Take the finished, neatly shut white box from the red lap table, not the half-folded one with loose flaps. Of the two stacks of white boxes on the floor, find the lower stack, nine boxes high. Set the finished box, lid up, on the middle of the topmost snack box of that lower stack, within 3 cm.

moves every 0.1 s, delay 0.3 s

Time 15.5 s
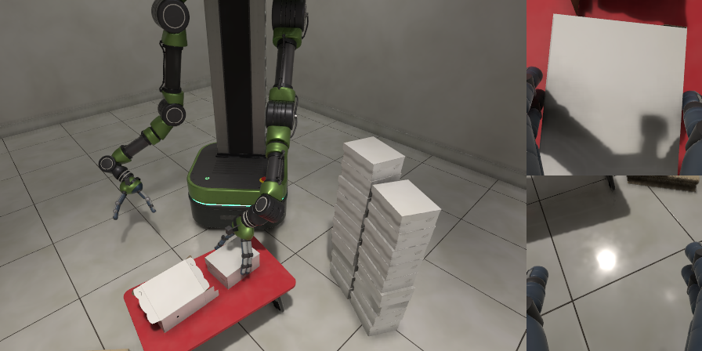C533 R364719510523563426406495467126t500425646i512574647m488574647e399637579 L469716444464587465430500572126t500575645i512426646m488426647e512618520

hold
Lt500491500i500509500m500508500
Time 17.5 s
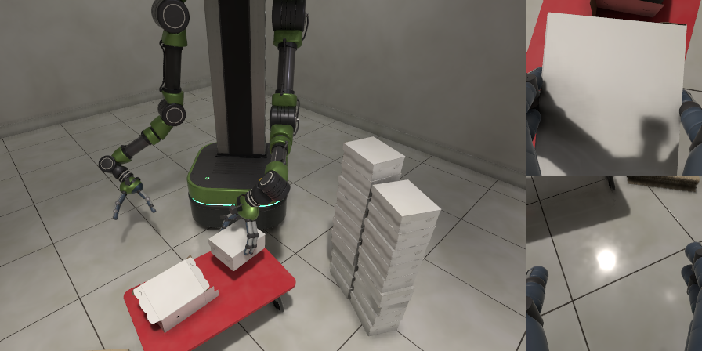C533 R364719510523563426406495467126t500425646i512574647m488574647e399637579 L474694446466587464428500569115t500566646i512433647m488433647e516629538

L538439494500487500500
L538439494500486500500
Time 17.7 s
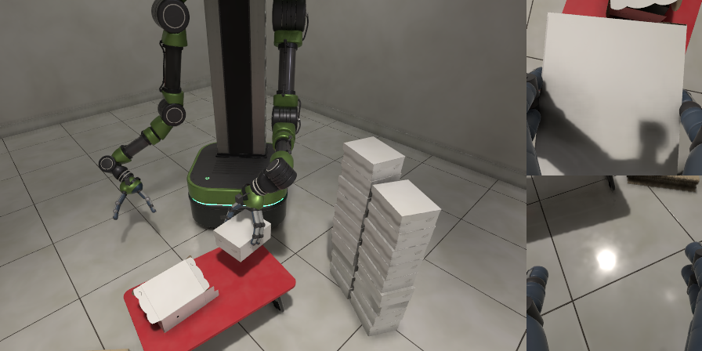C533 R364719510523563426406495467126t500425646i512574647m488574647e399637579 L480683445468587462424500565115t500566646i512433647m488433647e518630540

L538439493500486500500
L538439493500486500500
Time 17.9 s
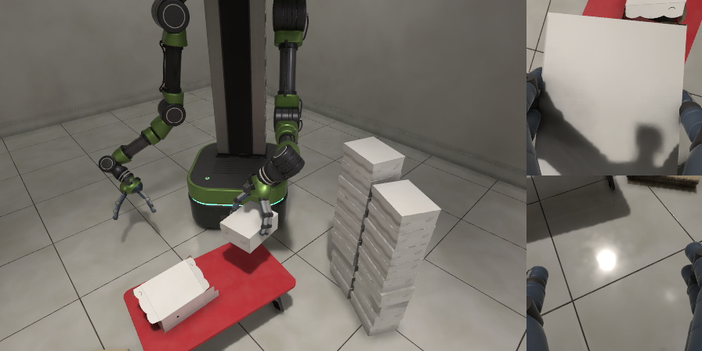C533 R364719510523563426406495467126t500425646i512574647m488574647e399637579 L486673444470587460420500560115t500566646i512433647m488433647e520631541

L538439493500485500500
L537439494500485500500
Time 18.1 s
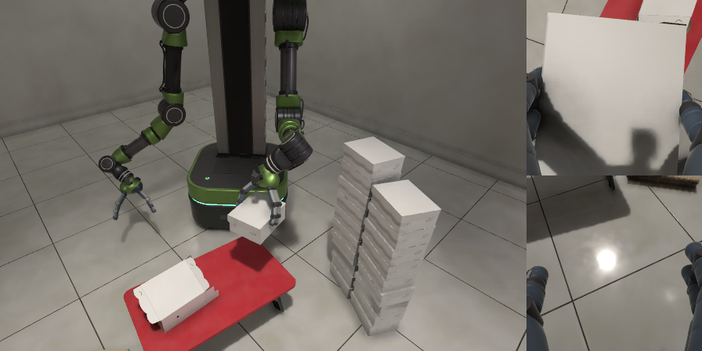C533 R364719510523563426406495467126t500425646i512574647m488574647e399637579 L492663443474587458416500554115t500566646i512433647m488433647e521631541

L538439494500484500500
L539439494500484500500
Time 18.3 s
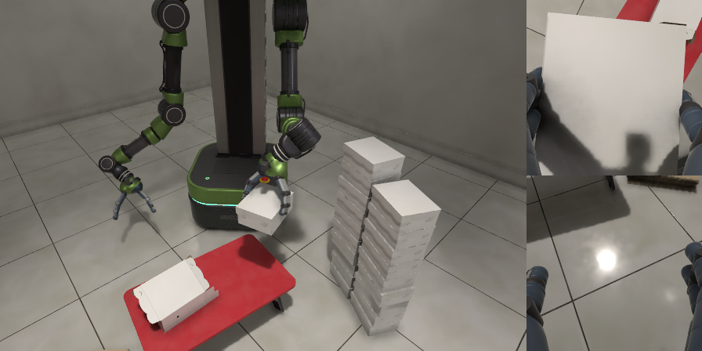C533 R364719510523563426406495467126t500425646i512574647m488574647e399637579 L499653441477587456412500547115t500566646i512433647m488433647e523630540

L540441493500484500500
L543443493500484500500
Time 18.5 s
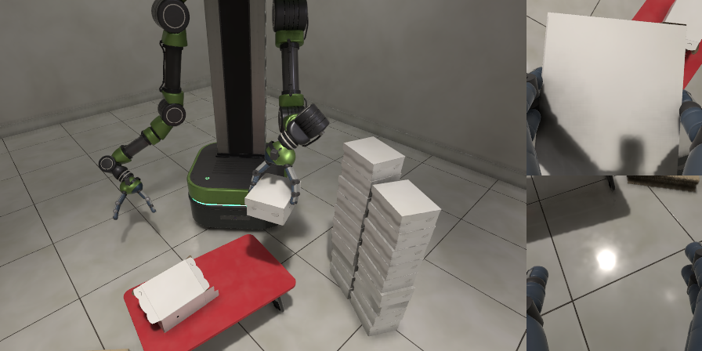C533 R364719510523563426406495467126t500425646i512574647m488574647e399637579 L505643440481587454408500539115t500566646i512433647m488433647e525629538

L546446492500484500500
L550450492500484500500
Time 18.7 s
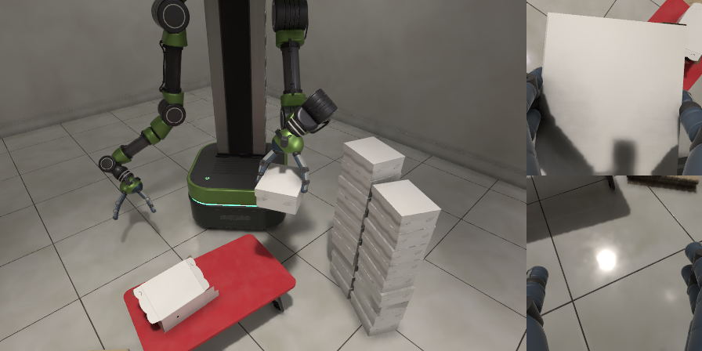C533 R364719510523563426406495467126t500425646i512574647m488574647e399637579 L511633439485587453405500530115t500566646i512433647m488433647e527627534

L554454491500485500500
L558460491500485500500
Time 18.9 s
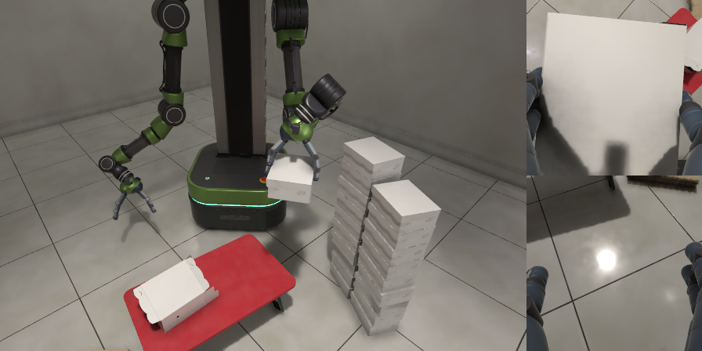C533 R364719510523563426406495467126t500425646i512574647m488574647e399637579 L518624438489587452402500521115t500566646i512433647m488433647e529625530

L561466491500486500500
L565474491499486500500
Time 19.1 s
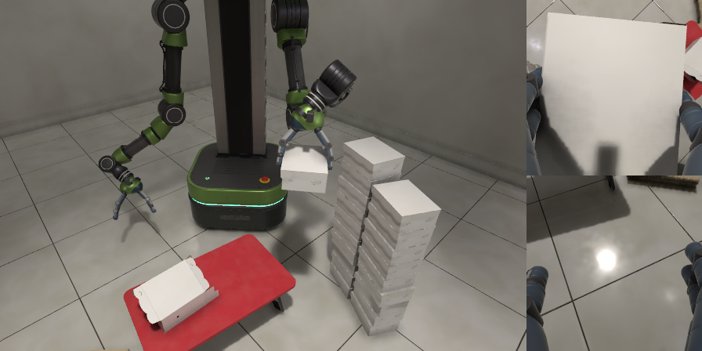C533 R364719510523563426406495467126t500425646i512574647m488574647e399637579 L526615436494587451401500512115t500566646i512433647m488433647e533622526

L567482491499487499500
L568491490500488499500
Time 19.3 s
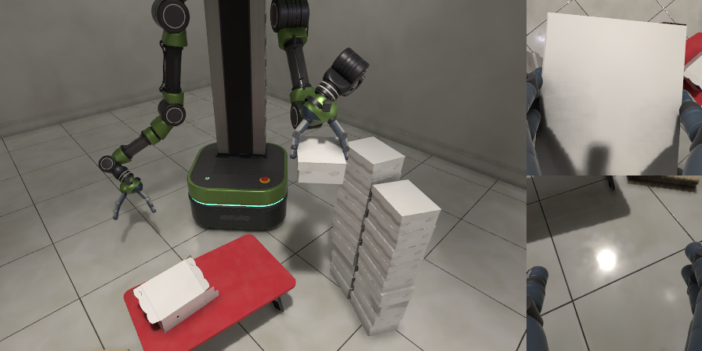C533 R364719510523563426406495467126t500425646i512574647m488574647e399637579 L535608434498587451400500504115t500566646i512433647m488433647e537618522

L567498491500489499500
L563504492500490500500
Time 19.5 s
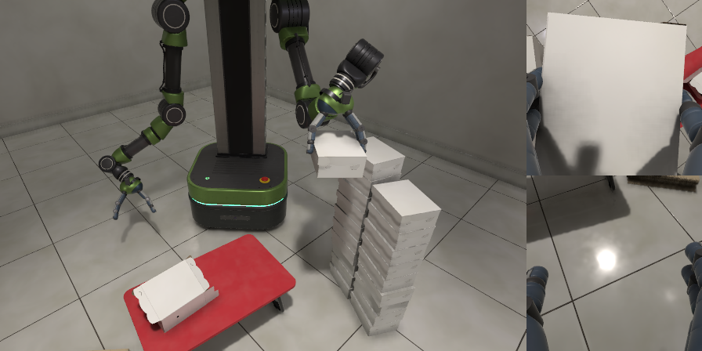C533 R364719510523563426406495467126t500425646i512574647m488574647e399637579 L546603433501587451400499496115t500566646i512433647m488433647e542615519

L556508493499492500500
L547510494499494499500
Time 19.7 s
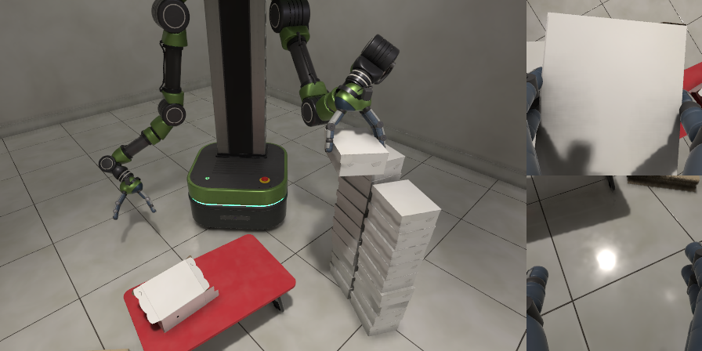C533 R364719510523563426406495467126t500425646i512574647m488574647e399637579 L557601431505587451401500489115t500566646i512433647m488433647e547612518

L538509495499495499500
L527507497
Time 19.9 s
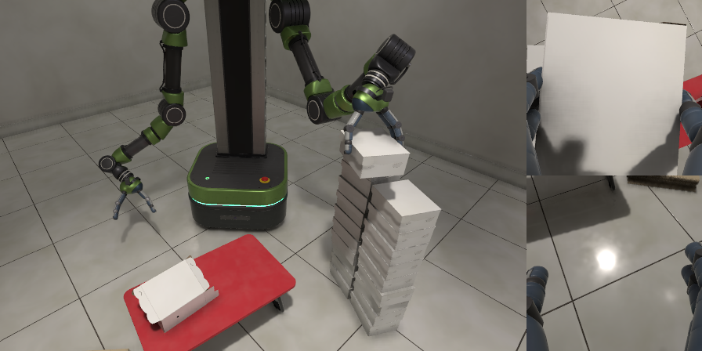C533 R364719510523563426406495467126t500425646i512574647m488574647e399637579 L568602429508587451401500483115t500566646i512433647m488433647e552609517

L516504499
L506501500
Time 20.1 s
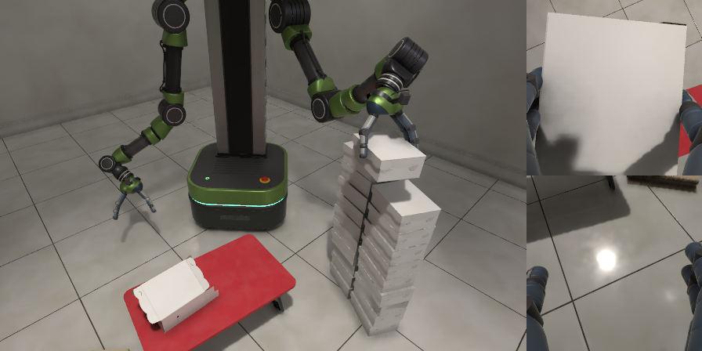C533 R364719510523563426406495467126t500425646i512574647m488574647e399637579 L577604428510587452402500480115t500566646i512433647m488433647e555608518

hold
hold
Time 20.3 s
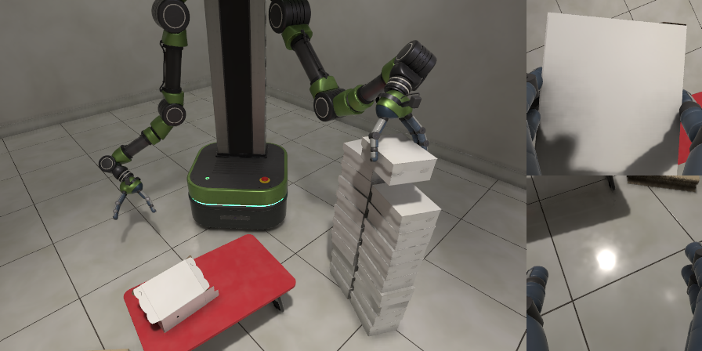C533 R364719510523563426406495467126t500425646i512574647m488574647e399637579 L582605427511587452403500477115t500566646i512433647m488433647e557607518

hold
hold
